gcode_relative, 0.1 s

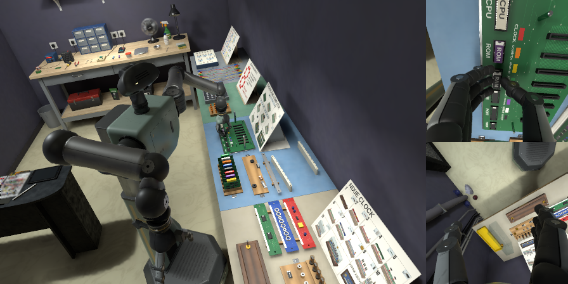R 429 -523 452, 0 0 -100, 0 100 0, 126, tips 0 -75 145, 23 74 147, 0 74 147, -23 74 147. L 151 633 38, -2 0 -100, 89 46 -2, 11, tips 0 15 145, 23 -13 147, 0 -14 147, -23 -12 146. Base. Camera 789 -895 1188, -35 73 -59, 93 34 -13

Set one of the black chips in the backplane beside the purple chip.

T2 G91 G1 X0.3 Y0.0 Z-1.5 A0.0 B0.0 C0.0 S8.2
